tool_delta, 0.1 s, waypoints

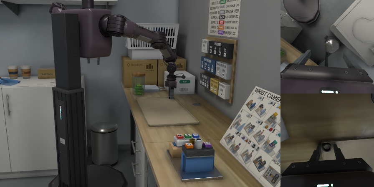R 223 514 1977, 0 100 0, 15 0 -99, 42. L -375 310 2266, 0 100 0, -74 0 68, 110. Base. Camera 1284, 0 24 97, 100 0 0

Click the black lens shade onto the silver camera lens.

R500499502500500500481 L500500500 B500500500
